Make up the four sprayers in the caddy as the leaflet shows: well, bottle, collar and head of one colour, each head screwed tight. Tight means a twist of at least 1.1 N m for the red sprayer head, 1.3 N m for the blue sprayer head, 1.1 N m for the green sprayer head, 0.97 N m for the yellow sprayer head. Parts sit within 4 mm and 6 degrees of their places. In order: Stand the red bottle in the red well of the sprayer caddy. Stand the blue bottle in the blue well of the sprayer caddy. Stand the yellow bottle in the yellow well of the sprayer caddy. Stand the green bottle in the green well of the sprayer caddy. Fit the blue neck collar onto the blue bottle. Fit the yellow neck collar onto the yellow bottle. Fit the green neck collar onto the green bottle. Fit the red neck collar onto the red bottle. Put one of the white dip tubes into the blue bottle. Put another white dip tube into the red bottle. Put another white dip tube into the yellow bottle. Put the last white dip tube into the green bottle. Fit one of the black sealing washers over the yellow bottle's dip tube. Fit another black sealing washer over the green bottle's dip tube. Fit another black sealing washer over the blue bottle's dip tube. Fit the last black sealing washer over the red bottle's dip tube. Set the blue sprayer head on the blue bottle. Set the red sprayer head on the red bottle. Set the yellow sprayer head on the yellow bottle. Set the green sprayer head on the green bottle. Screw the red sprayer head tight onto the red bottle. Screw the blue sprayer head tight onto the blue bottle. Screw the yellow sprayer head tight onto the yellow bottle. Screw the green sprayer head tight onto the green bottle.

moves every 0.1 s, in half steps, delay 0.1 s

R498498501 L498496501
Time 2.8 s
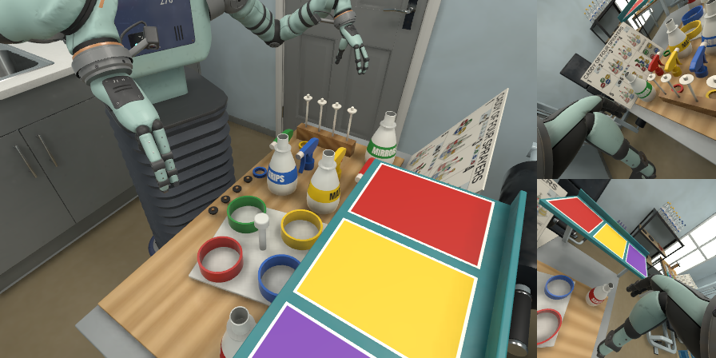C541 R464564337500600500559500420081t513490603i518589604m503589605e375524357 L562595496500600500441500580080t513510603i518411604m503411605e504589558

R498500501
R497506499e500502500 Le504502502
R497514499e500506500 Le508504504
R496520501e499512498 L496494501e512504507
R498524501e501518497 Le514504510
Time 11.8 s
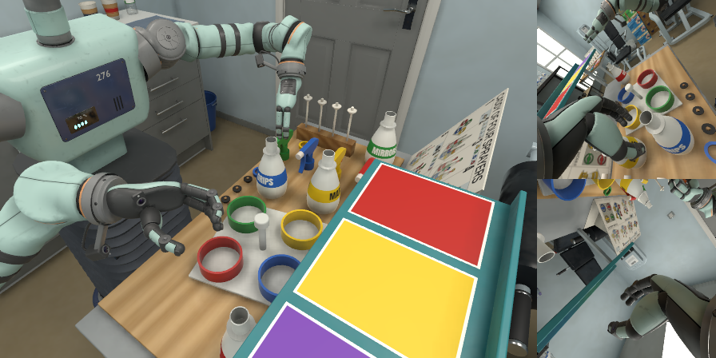C541 R482571311568507427574490567039t513514604i520565605m505565605e377606305 L509600415500600500507500600038t513486604i520435605m505435605e495576506

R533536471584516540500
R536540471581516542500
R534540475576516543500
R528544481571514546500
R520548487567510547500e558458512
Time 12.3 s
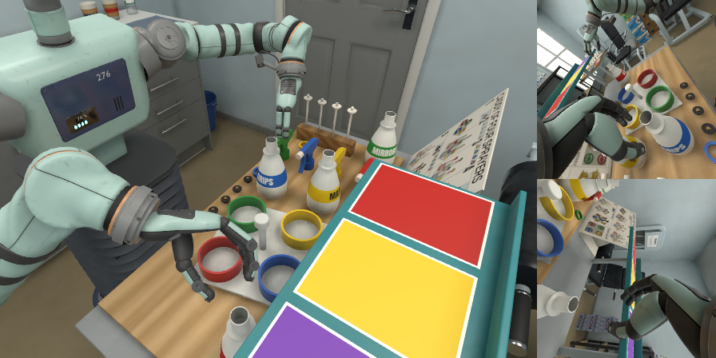C541 R490585304540579453589479539039t513514604i520565605m505565605e394595305 L509600415500600500507500600038t513486604i520435605m505435605e495576506

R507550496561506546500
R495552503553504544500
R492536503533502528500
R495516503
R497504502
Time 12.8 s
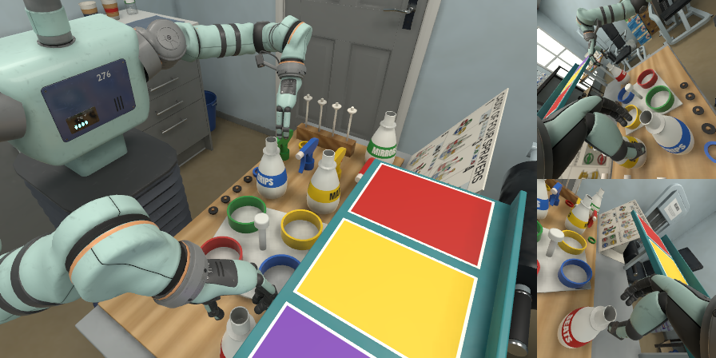C541 R492599304501600500596500527039t513514604i520565605m505565605e405587308 L509600415500600500507500600038t513486604i520435605m505435605e495576506

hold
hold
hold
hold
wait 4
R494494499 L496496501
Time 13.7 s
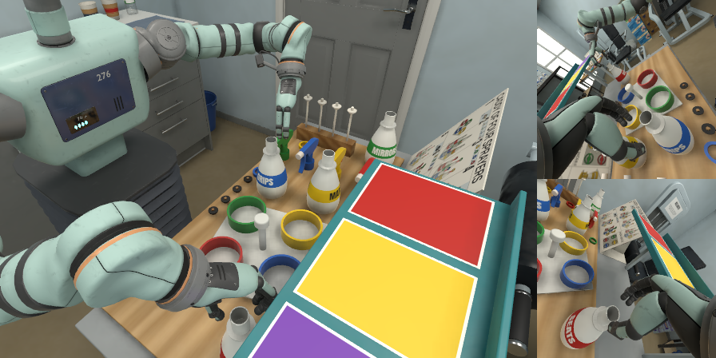C541 R492600304501600500596500527039t513514604i520565605m505565605e405587308 L509600415500600500507500600038t513486604i520435605m505435605e495576506

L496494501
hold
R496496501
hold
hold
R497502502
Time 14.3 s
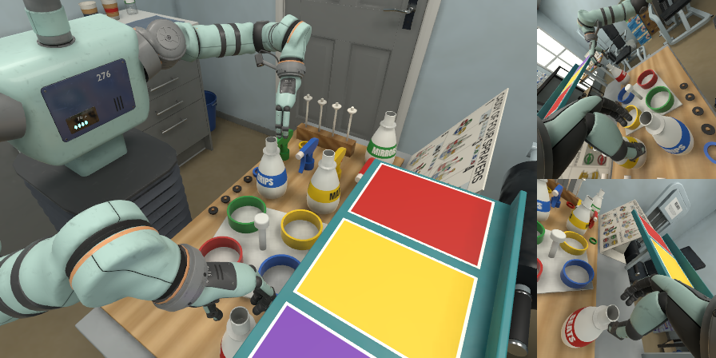C541 R491600304501600500596500527039t513514604i520565605m505565605e404587307 L509600415500600500507500600038t513486604i520435605m505435605e495576506

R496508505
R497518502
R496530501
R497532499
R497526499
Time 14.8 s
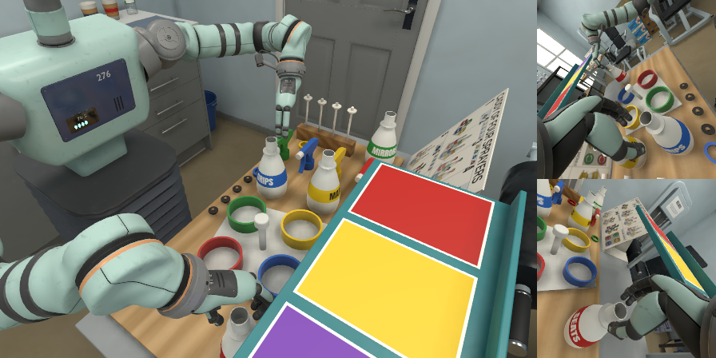C541 R491605305501600500596500527039t513514604i520565605m505565605e403590308 L509600415500600500507500600038t513486604i520435605m505435605e495576506

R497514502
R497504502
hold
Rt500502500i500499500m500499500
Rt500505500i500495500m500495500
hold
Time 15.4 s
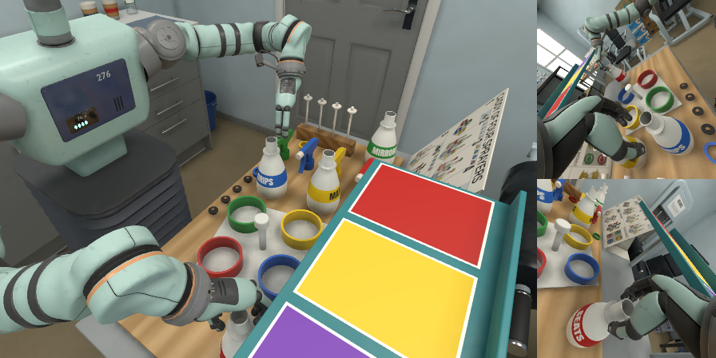C541 R491609305501600500596500527038t513514604i520564605m505564605e403592308 L509600415500600500507500600038t513486604i520435605m505435605e495576506

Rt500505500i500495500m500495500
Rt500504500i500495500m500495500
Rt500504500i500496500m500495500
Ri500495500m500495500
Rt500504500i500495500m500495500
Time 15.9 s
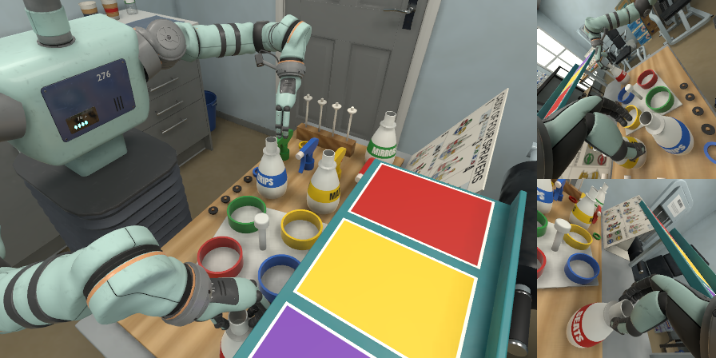C541 R491609305501600500596500527023t513521604i520557605m505556606e403592308 L509600415500600500507500600038t513486604i520435605m505435605e495576506

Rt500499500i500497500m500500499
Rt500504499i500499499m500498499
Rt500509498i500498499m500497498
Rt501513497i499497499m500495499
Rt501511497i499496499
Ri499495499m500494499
